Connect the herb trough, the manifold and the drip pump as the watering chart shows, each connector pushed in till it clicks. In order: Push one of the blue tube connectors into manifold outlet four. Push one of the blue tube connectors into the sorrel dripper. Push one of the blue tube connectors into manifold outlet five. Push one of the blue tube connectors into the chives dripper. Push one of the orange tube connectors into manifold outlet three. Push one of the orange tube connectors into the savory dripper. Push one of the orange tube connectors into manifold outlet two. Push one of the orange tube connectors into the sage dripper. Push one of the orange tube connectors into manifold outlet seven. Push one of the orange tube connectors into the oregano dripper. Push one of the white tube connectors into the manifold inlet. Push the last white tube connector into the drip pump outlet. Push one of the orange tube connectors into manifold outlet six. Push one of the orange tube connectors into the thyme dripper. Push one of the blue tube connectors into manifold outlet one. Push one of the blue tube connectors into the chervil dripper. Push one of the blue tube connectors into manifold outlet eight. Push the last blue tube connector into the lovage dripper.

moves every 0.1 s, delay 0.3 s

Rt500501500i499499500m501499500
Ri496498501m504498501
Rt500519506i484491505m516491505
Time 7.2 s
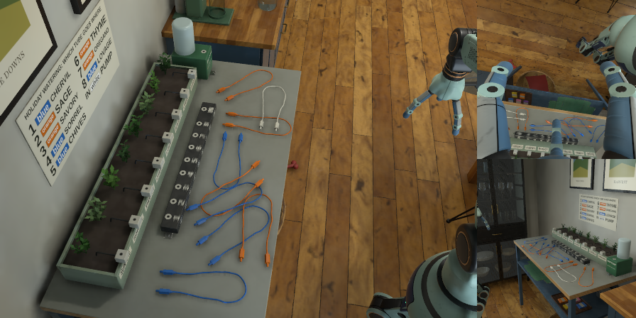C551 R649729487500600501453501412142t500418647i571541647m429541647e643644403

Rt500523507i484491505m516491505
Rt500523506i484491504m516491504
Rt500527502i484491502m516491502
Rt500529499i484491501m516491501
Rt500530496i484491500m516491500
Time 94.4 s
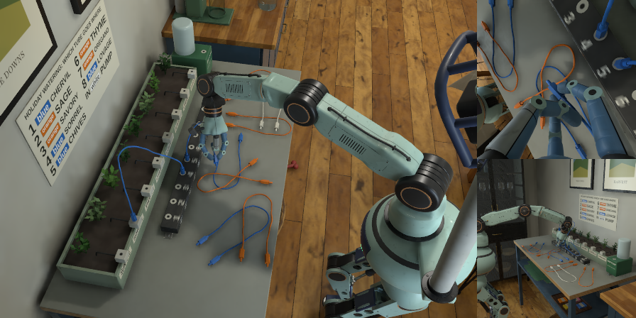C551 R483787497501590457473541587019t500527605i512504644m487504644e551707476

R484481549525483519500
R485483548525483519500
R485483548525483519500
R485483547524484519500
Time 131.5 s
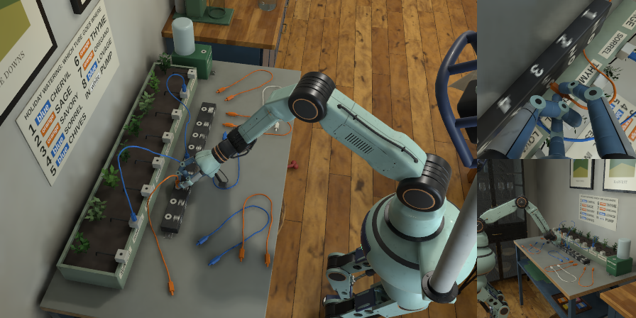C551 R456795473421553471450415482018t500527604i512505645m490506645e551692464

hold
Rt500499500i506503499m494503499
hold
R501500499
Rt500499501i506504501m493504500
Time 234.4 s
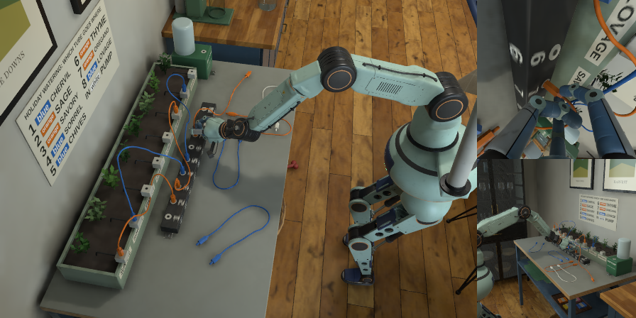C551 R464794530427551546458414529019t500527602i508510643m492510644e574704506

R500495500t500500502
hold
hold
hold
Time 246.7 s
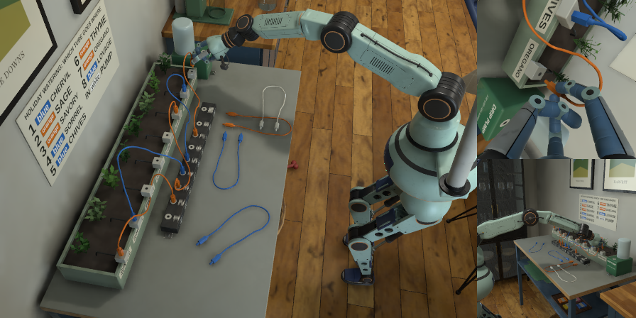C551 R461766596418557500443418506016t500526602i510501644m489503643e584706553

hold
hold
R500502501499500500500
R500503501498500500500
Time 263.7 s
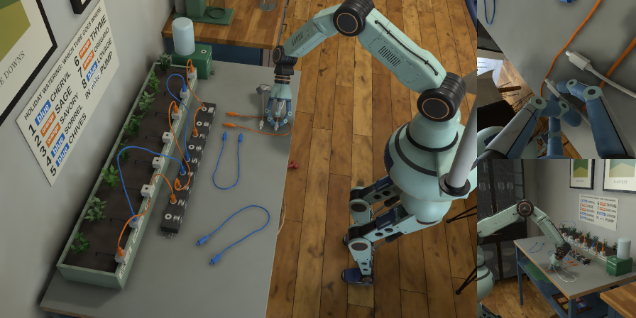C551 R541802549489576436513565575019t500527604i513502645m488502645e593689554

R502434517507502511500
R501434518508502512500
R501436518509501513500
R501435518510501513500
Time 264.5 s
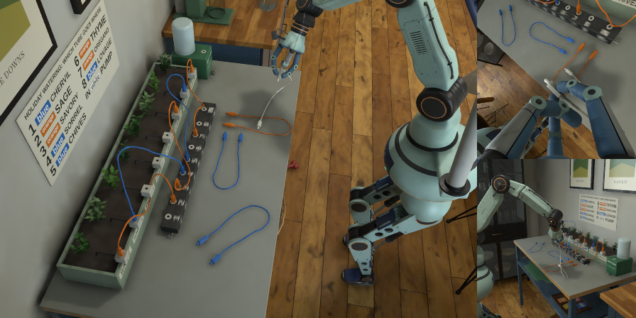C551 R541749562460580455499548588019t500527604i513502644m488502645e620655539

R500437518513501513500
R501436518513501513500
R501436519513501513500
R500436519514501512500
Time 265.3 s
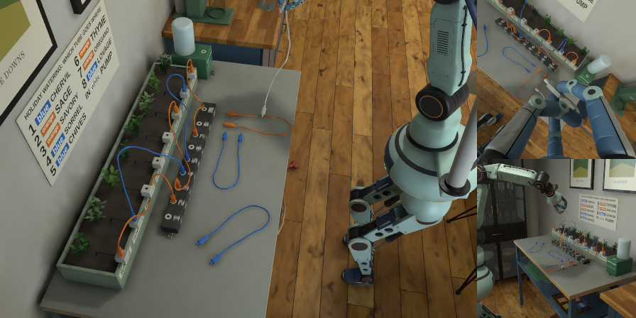C551 R541691579429570487490508599018t500527604i512502644m487502645e642643522

R491478460508489507500
R489501444503486504500
R490517439499484501500
R490524438498484499500
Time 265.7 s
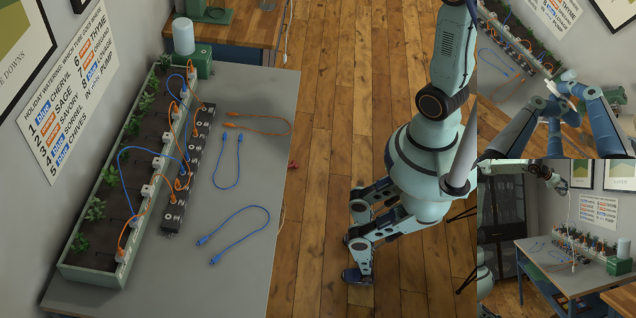C551 R540666581419558498488486598019t500527604i512502644m487502645e646641517

R489526438498483499500
R489525437497483499500
R490525438497483499500
R490526438497482499500
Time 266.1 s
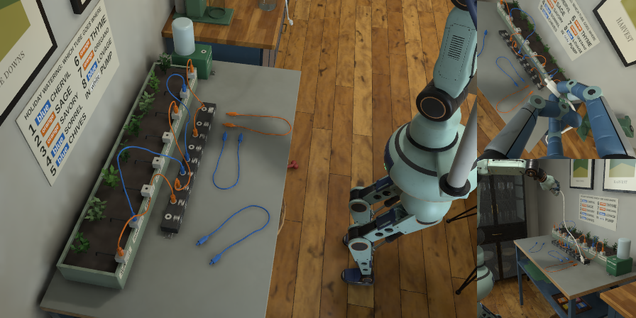C551 R535671555419556482467483593019t500527604i512502644m487502645e652640511

R489526438497481499500
R488526438497482499500
R488528439498482500500
R484535447499482502500
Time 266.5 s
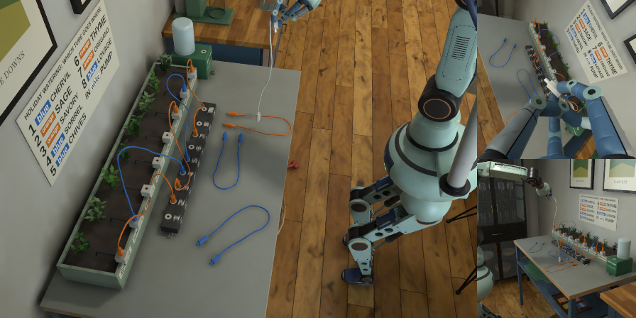C551 R531681527427556460445486582018t500527604i512502644m487502645e652640511

R479543463501484505500
R474549493504490509500
R473550522506495512500
R473550538509499514500
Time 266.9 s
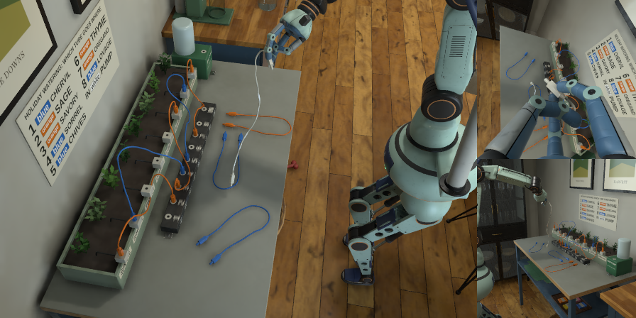C551 R526693501440554442425487565019t500527604i512502644m487502645e644642514

R473548542510501514500
R473548542512501514500
R473548542514501514500
R473548542516502513500
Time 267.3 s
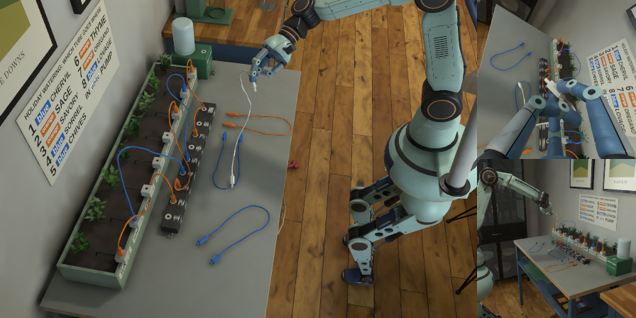C551 R514714506437550440423469555018t500527604i512502644m487502645e628647519

R474547542518502513500
R474547542519501512500
R473547541520501511500
R473547541522501511500
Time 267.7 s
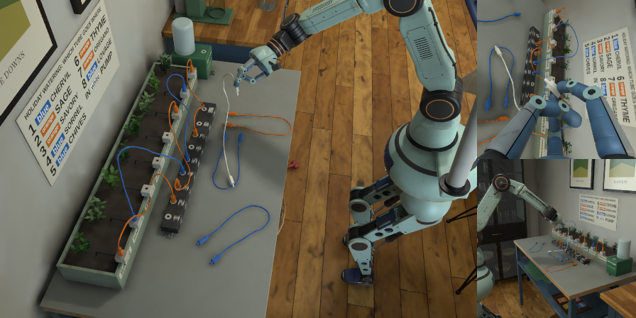C551 R502734525427547451432444547019t500527604i512502644m488502645e613656528

R473548542523502511500
R473548542524501510500
R473548540524501508500
R473550536522501507500
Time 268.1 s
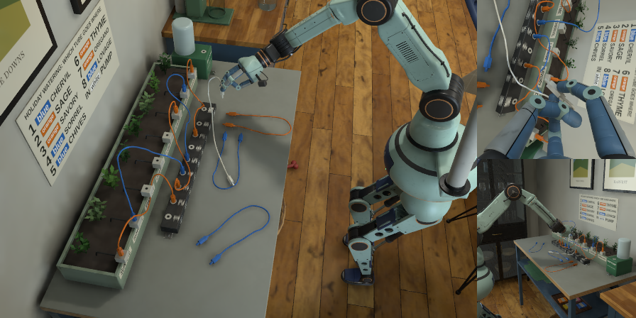C551 R490754543419546465444422526019t500527604i512502644m488502645e600669536

R475551530518501505500
R481542518511501503500
R489527507
R496513501
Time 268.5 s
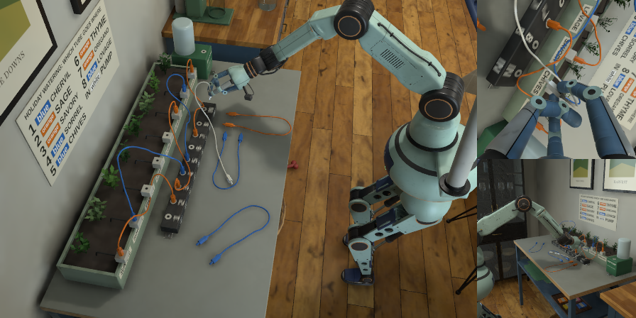C551 R478775561413545480455411498018t500527604i512502644m488502645e588688544

R499505500
hold
hold
hold
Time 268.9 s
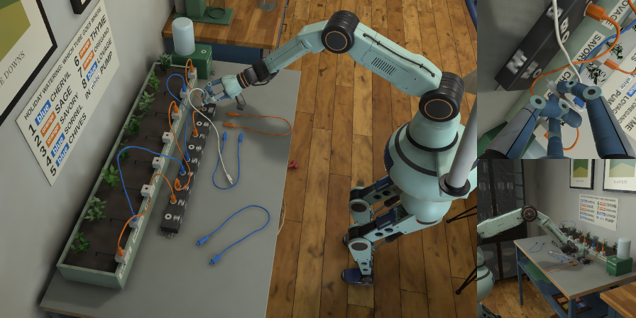C551 R472788566412544485457410489019t500527604i512502644m488502645e583700546

hold
hold
hold
hold
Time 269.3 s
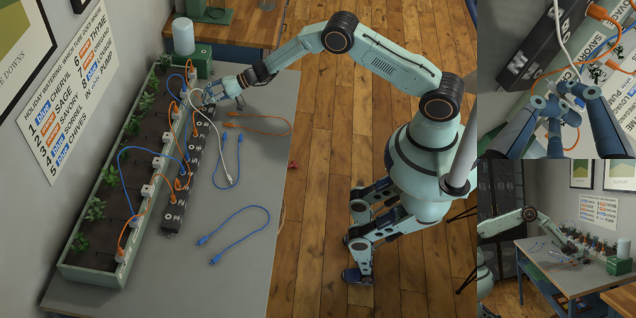C551 R472788566412544485457410489018t500527604i512502644m488502645e583700546

hold
R500501499501500496500
R500501499502500492500
R500500499502500491500
R500501499502500491500
hold
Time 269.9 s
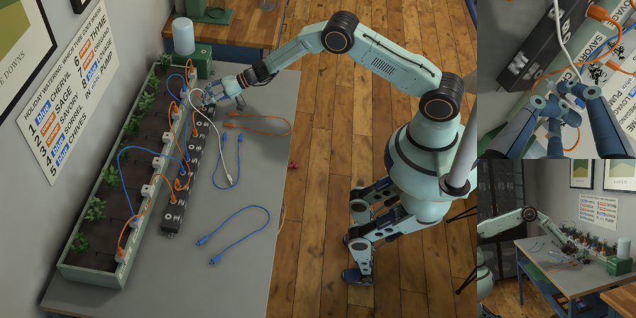C551 R472789566413546486455411489019t500527604i512502644m488502645e583700546

hold
R500500501500500499500
hold
hold
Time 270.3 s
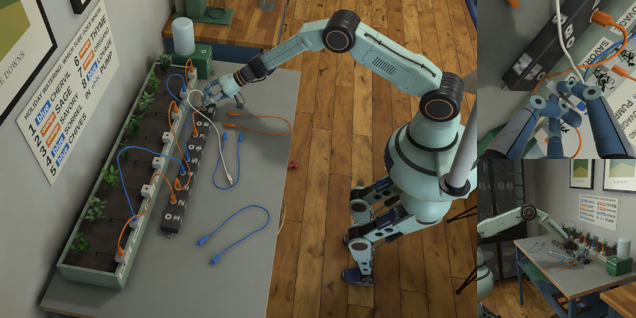C551 R472789565418556487445417487018t500527604i512502644m488502645e583698544

hold
hold
hold
hold
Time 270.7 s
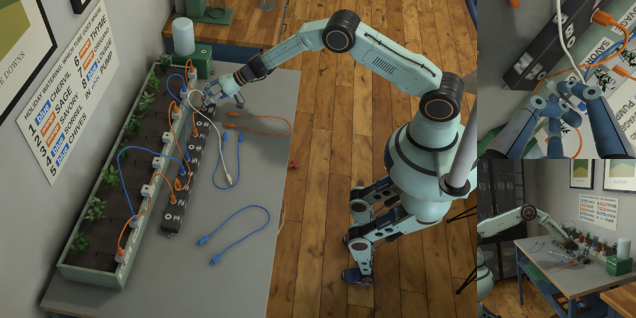C551 R472789565419557487445418487018t500527604i512502644m488502645e583698545

hold
hold
R500501500
R500504500
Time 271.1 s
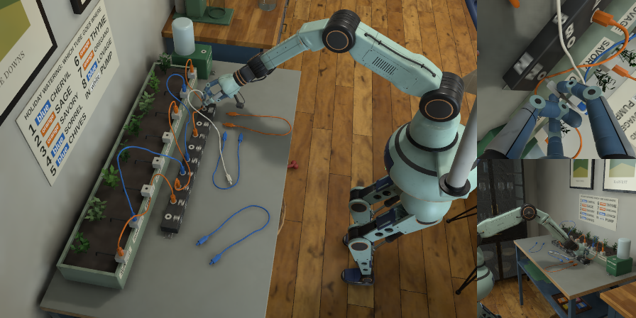C551 R472789565419557487445418487018t500527604i512502644m488502645e583698545

R500505500
R500505500
R500504500
R501504500
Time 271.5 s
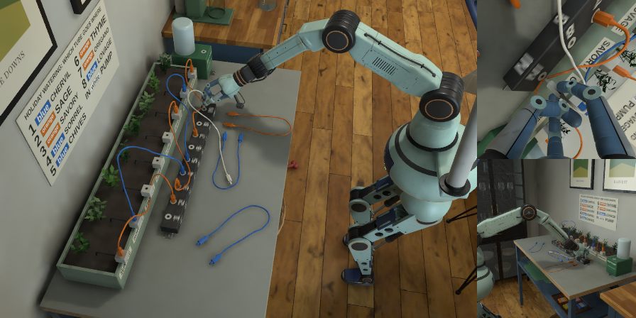C551 R472790565419557487445418487018t500527604i512502644m488502645e583699545

R501504500
R500505500
R500505500
R501505500
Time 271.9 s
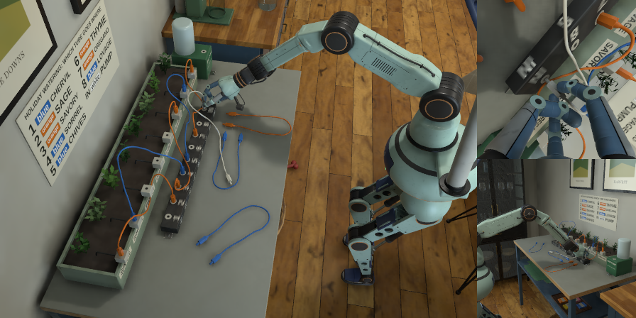C551 R472792565419557487445418487018t500527604i512502644m488502645e582700545

R501506500
R501507500500501500500
R500507500
R499506500
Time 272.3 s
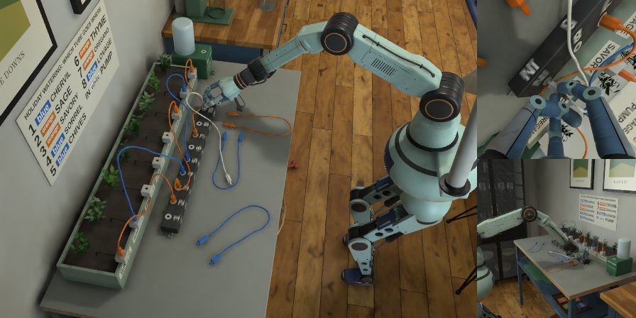C551 R473793565419556487445418487017t500527604i511503644m489503644e582701545

R500500500
hold
hold
hold
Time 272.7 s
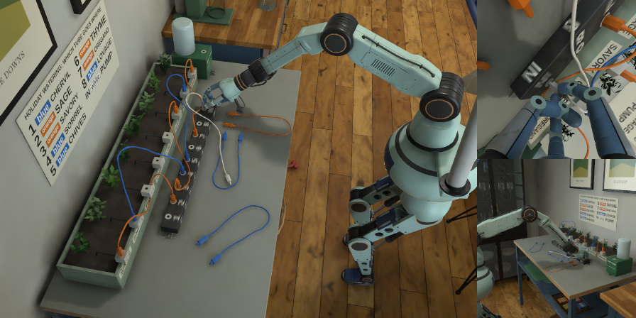C551 R473794566418556487446417487017t500527604i511505644m489504645e582702545

hold
hold
Rt500499503i506503499m494503499
R501501499t500499501
hold
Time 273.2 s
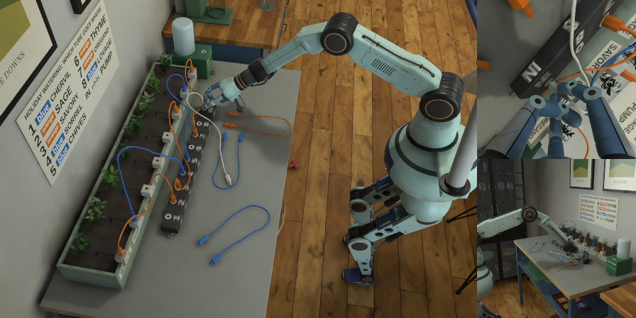C551 R473794566418556487445417487017t500527604i511504644m489504644e582701545

Rt500499499i507505500m493505500
Ri503503502m497504502
Rt500500501i501502503m499503503
Ri497500502m502500502
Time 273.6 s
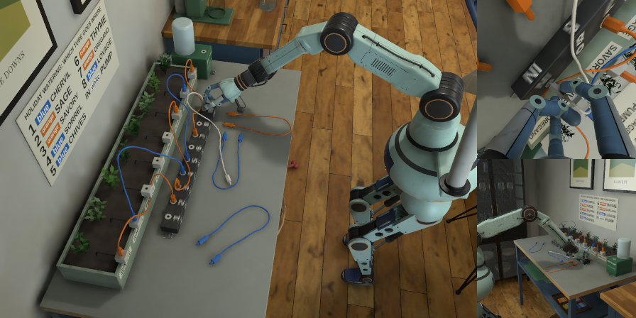C551 R473794565418556488445418487024t500526605i516506643m484506643e582701545

Ri498500502m502500502
Rt500500502
Rt500500502
Rt500500503i499500500
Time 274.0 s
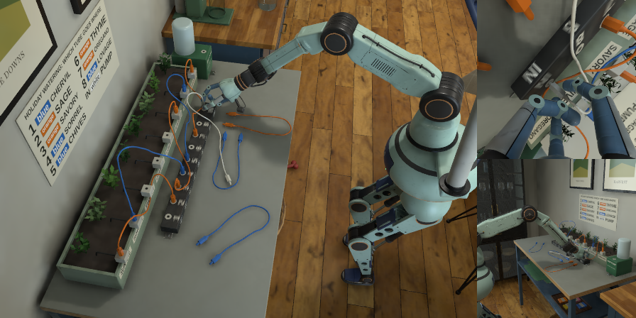C551 R473794565418556488445418487028t500526606i518509646m482510646e582701545

hold
R499499500
R498496500
R498493500
R498491500
R498492500
R498495500
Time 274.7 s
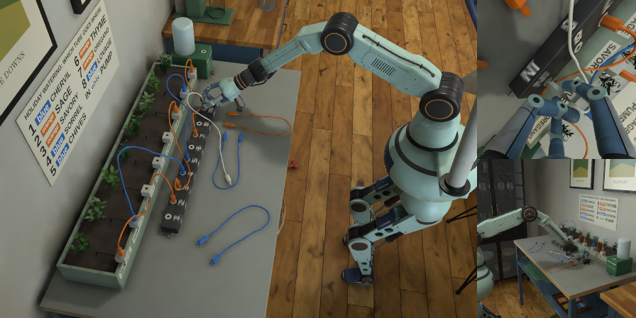C551 R472793565418556488445418487027t500526609i517509647m483510647e582701545

hold
hold
hold
Rt500501497i493496501m507496500
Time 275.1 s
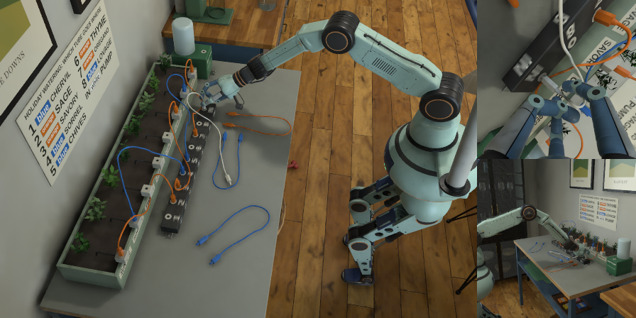C551 R472790565418556488445418487027t500526609i517509647m483510647e583699544

Ri486492493m514492493
Ri486492492
Ri486492492m513492492
Ri486494491m514494491
Ri485496491m515496491
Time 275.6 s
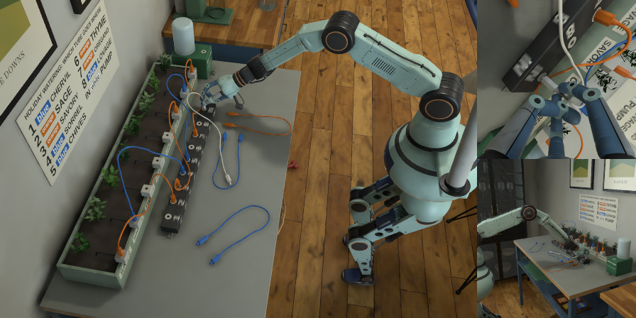C551 R472790565418556488445418487016t500527607i509505645m490505645e583699544

Rt500500498
hold
Rt500500498i486498492
hold
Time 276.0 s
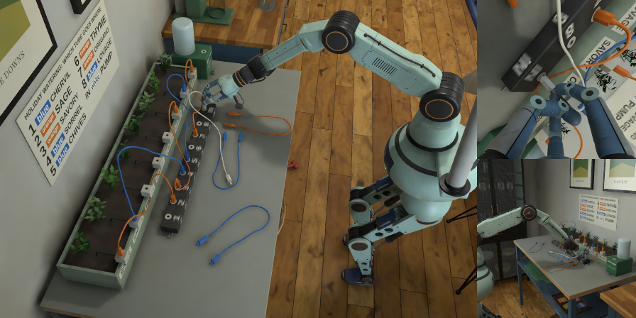C551 R472790565418556488445417487013t500527606i508502643m491502643e583699544

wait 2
R500503500
R499505499
R499508499
R499511500
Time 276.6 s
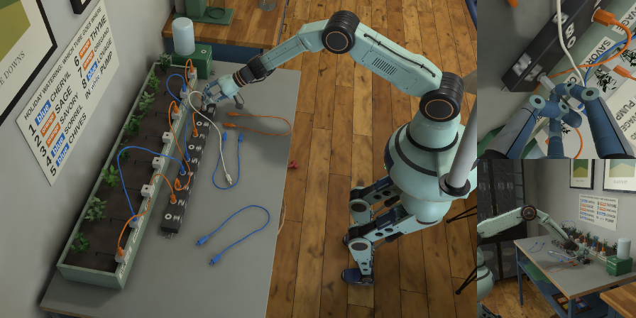C551 R472790565418556488445417487013t500527604i508502643m491502643e583699544

R500514500
R500516500
R500517500
R500516500
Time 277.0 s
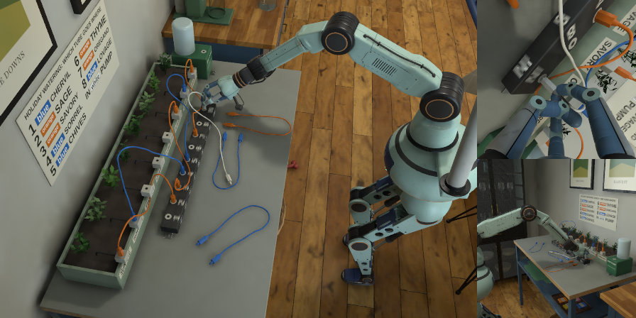C551 R471791565418556487445417487015t500527604i508504643m491505643e582700544

R500515500
R499512500t500500501
R499503500t500500502
R499495499t500500501
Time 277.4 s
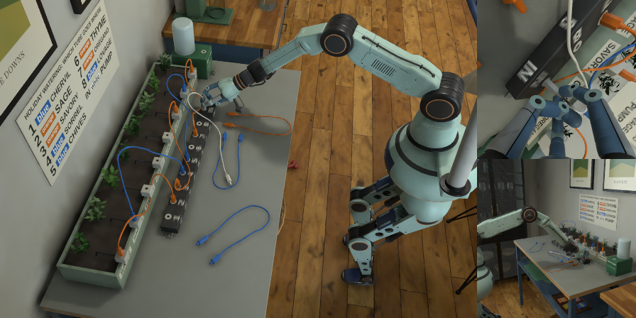C551 R472794565418555487446417487018t500527604i507509643m491509644e581702545

R499496500t500500498
R500498500i486496492m516495491
hold
hold
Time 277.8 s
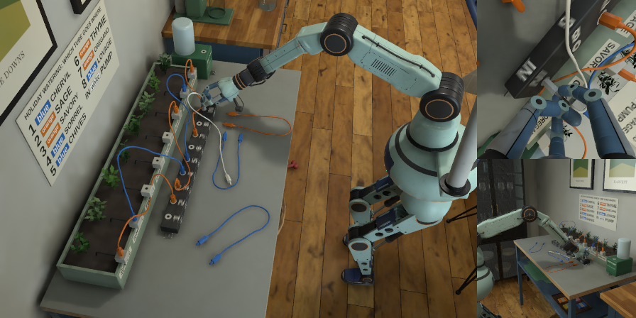C551 R471792565418556487445417487015t500527605i507506643m490506643e582701545

hold
Rt500499504i504503500m498502499
Ri506504499m494504499
Rt500499504i506504499m494504499
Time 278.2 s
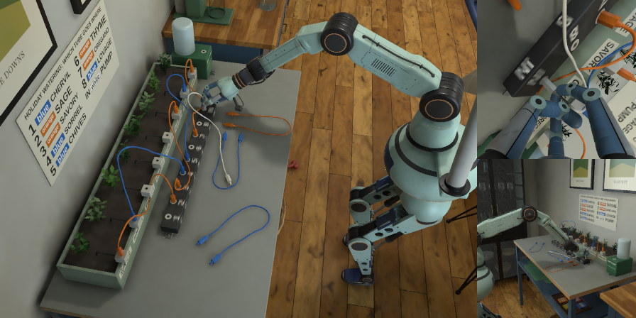C551 R471792565418556487445418487014t500527603i508504643m491504643e582701544

Rt500500503i506504499m493504499
Rt500500501i509505501m492505500
Rt500500498i512507503m489507503
Ri514508504m487508504
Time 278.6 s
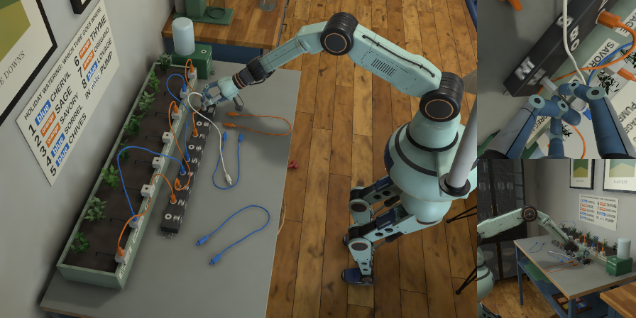C551 R471792565418556488445418487020t500526607i512507642m487507642e582700544

Ri514508504m486509504
Ri513508502m487508502
Ri511506501m490506501
Rt500500501
